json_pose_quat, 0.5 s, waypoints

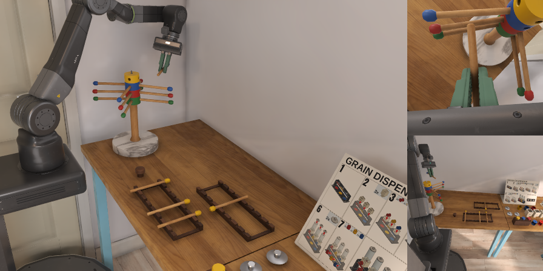R 582 115 315, -36 -18 -91, -74 66 16, 9. Camera -113 -1326 800, 48 76 -44, 85 -52 2
{"arm": {"position": [0.582, 0.115, 0.315], "rotation": [0.209, 0.415, -0.885, 0.006], "gripper": 0.009}}

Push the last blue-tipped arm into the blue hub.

{"arm": {"position": [0.580, 0.139, 0.283], "rotation": [0.223, 0.423, -0.878, 0.011], "gripper": 0.000}}
